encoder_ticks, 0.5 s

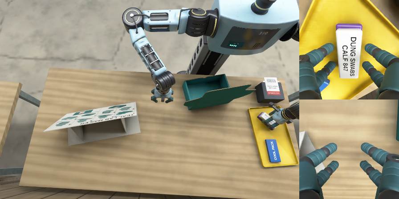R joints 109 98 -122 131 80 -82 -55, 327 -361 930, 0 0 -100, 0 100 0, 39, tips 19 -28 131, 19 28 131, -19 28 131, -19 -28 131. L joints 91 63 -124 113 76 -60 8, 392 277 822, 0 0 -100, -70 72 1, 51, tips 19 34 131, 19 -33 131, -19 -33 131, -19 33 131. Torso joints 727. Base. Camera 655 -412 1857, -32 -1 -95, -5 100 0
3289,3159,664,3544,2953,1113,1427,39,19,-28,131,19,28,131,-19,28,131,-19,-28,131,3082,2763,639,3334,2914,1366,2138,51,19,34,131,19,-33,131,-19,-33,131,-19,33,131,727,0,0,2048

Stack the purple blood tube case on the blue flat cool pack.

3289,3159,664,3544,2953,1113,1427,39,19,-28,131,19,28,131,-19,28,131,-19,-28,131,3062,2750,636,3316,2904,1385,2142,57,19,37,131,19,-36,131,-19,-37,131,-19,37,131,727,0,0,2048
